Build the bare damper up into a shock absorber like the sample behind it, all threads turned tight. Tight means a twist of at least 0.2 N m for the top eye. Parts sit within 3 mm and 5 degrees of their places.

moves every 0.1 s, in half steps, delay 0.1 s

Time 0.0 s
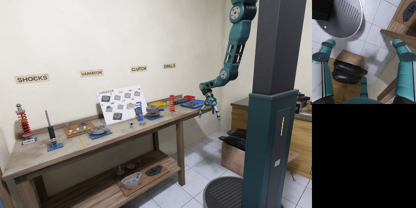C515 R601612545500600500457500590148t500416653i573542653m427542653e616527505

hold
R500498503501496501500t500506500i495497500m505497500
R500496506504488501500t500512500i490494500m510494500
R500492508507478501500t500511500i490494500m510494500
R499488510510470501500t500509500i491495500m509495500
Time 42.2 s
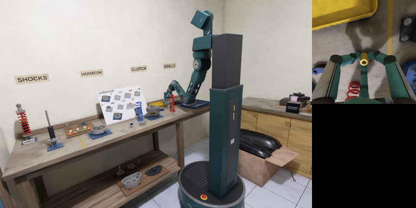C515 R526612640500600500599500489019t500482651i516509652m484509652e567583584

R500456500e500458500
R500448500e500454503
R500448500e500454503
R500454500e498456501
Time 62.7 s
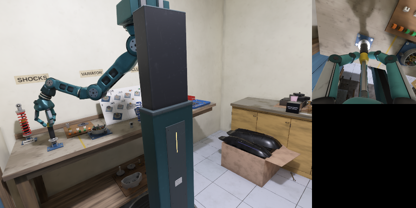C515 R332577467500600500592500540025t500479651i518510652m482510652e412534467

R500458500t500486501i513507500m486508500
R500432500t500485500i514508500m486508500
R500410500t500490501
R501402502
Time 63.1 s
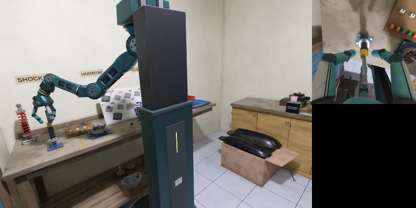C515 R332569467500600500592500540051t500465652i529517652m470517652e410532467

R501410502500500497500
R517426512500506500500
R539436529501516504500
R565452547500524510500
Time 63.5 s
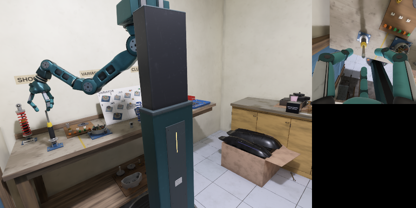C515 R334549468499600500593501537062t500460653i534519652m466520652e407527469

R580468558501528514500
R591484565501530514500
R593494568501528512500
R591502569502526509500
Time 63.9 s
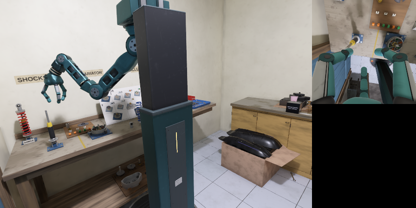C515 R348543479490599501597509520062t500460653i534520652m466520652e414536472

R591506569502526506500
R591510569501524504500
R591512569502524503500
R591514569501524502500
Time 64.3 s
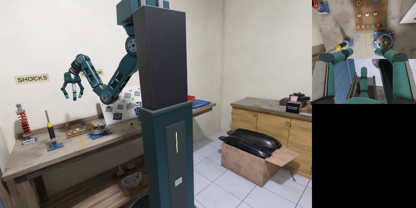C515 R366543493484599504599516502062t500460653i534520652m466520652e426545478

R588514569502524499500
R588516569502524499500
R587516567502524499500
R589516566502526499500
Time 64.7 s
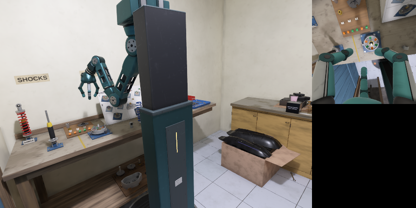C515 R385546507484598508597517486062t500460653i534520652m466520652e438551484

R590516568500528497500
R590518568500528497500
R589518566500528497500
R589518566500528497500
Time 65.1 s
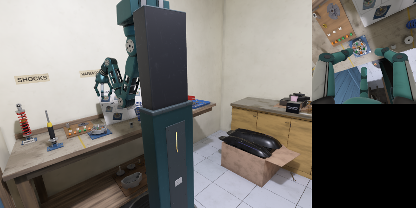C515 R403550521486598511593517467062t500460653i534520652m466520652e449555488

R589518566499530496500
R589518566498530497500
R589518566498530497500
R589516566499530496500
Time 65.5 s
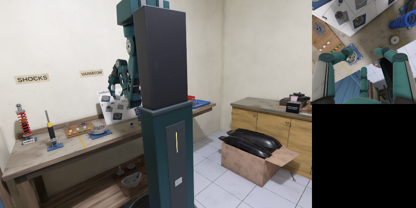C515 R422553535490599512584515448062t500460653i534520652m466520652e459557491

R589516566499530496500
R589516563498530497500
R589516563496530498500
R591514565498528497500
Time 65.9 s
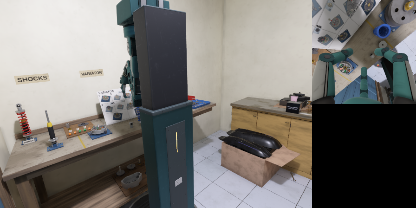C515 R443557550495599511570511429062t500460653i534520652m466520652e469556495

R591514565498528497500
R592514564496528498500
R592514564496528498500
R592512564496526498500
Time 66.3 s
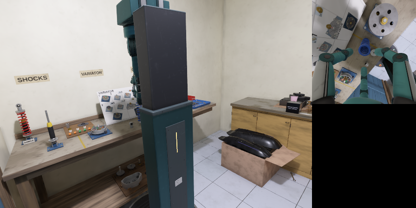C515 R460560562498600509556509418062t500460653i534520652m466520652e474555499

R592512564497526500500
R594510562497526500500
R594508560497526500500
R594506560497526500500
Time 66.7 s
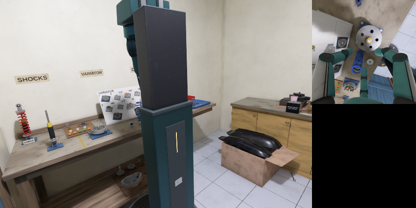C515 R482563576500600505537505407062t500460653i534520652m466520652e484549509

R594508560497526500500
R595506561497528500500
R594504560497528500500
R594500560497528500500
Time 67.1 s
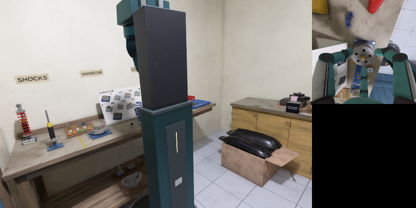C515 R499564587500600503521503402062t500460653i534520652m466520652e490543515

R595500557499528498500
R588498552500526500500
R575496544500522500500
R560496537500518500500
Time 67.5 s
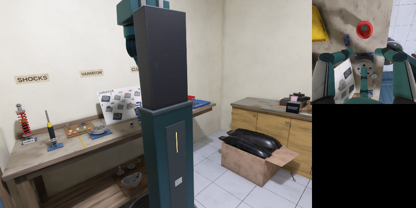C515 R519565599500600500502500400062t500460653i534520652m466520652e499532523

R547496530502516499500
R532498519502512499500
R514498509
hold
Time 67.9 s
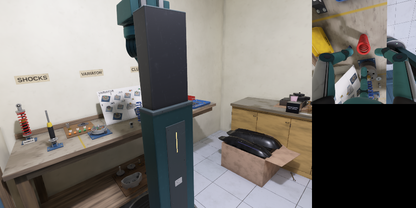C515 R529564605500600500490500400062t500460653i534520652m466520652e504523528

hold
hold
R499500498
R500504500t500503499i498499500m502499500
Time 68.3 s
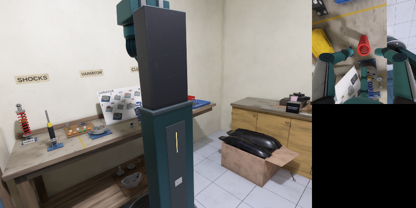C515 R530564605500600500490500401062t500460653i534520652m466520652e504522528

R501518502t500504499i496498499m504498499
R502534503t500509497i489494497m511494497
R502546503t500501500i499499500m502499500
R502550503t500506499i493496499m507496499
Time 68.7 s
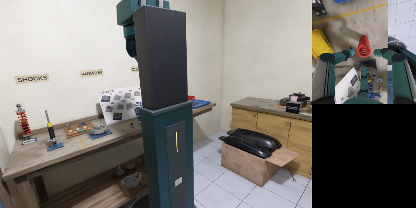C515 R530567606500600500490500401052t500465651i530517651m470517651e504523528

R501542502t500497502i504502502m496503502
R500528500
R500512500i505503501
hold
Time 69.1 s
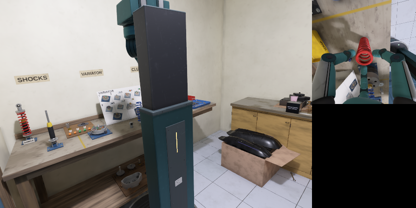C515 R530576606500600500490500401051t500465652i529517652m471517652e504524527

hold
Rt500501500m501500500
Rt500506500i496498500m504498500
hold
Rt500506500m504498500
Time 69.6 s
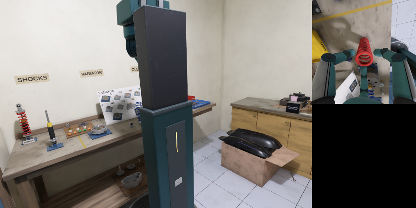C515 R530576606500600500490500401053t500466653i531518652m470517652e504524527

Rt500506500i496498500m504498500
Rt500506500i496498500m504498500
Rt500500499i501500500m504498500
Rt500504499i497498499m504498499
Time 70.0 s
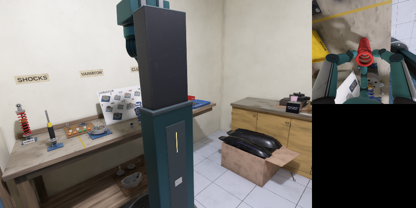C515 R530576606500600500490500401043t500472653i527516652m474515653e504524527

Rt500509496i490494496m510495496
Rt500515494i483490493m515492493
Ri483490493m516491493
Rt500512496i486492494m514492494
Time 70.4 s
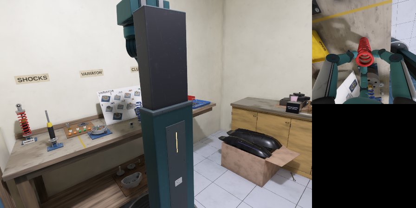C515 R530577606500600500490500401039t500474652i526515652m476514652e504524527

Ri485491493m515491493
R499482498t500512496
R498456497502496499500t500510496i487492495m513493494
R490428493502490499500t500507497i490494496m511494495
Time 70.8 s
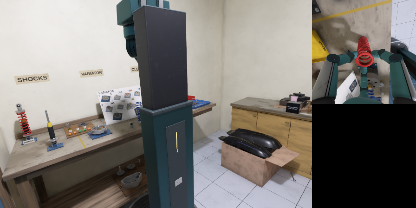C515 R530576606500600500490500401038t500475652i525515651m476514652e504524527

R476406485503484498500t500508497i489494496m512494495
R454398479506478498500t500509496i487493495m513493494
R435404473508474497500t500511496i485492494m515492494
R417420469508474497500t500512496i484491494m516491493
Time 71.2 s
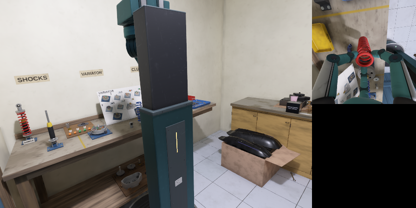C515 R526559604501600503500503400038t500475652i525515652m476514652e503526527

R406436468508474497500m516492493
R397448465509474498500
R395458463509474498500
R391466461509474498500
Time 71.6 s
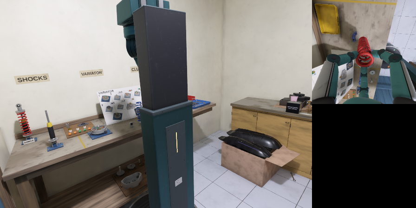C515 R505544596503599511521510403037t500475652i525515652m476514652e493533524

R391470461509476498500
R389474458507476500500
R391478457506476501500
R391482457507474502500
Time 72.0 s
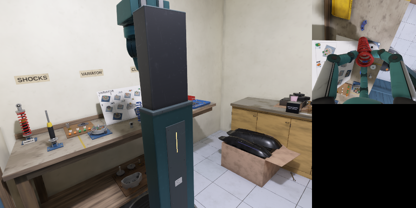C515 R485539589502598517536515408037t500475652i525515652m476514652e485536523

R392484456508474501500
R394484454507474502500t500511495i484492493m516492493
R394484452506476501500i484492493m516492493
R393484450506474501500i484492493m516492493
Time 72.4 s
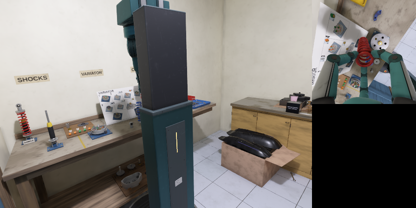C515 R460535579497597523554521418037t500476652i525515652m476514652e472540519

R395486449505474504500i484492493m516492493
R398486446505474504500i484492493m516492493
R399486445504474502500i484492493m516492493
R399486445502474503500i484492493m517492493
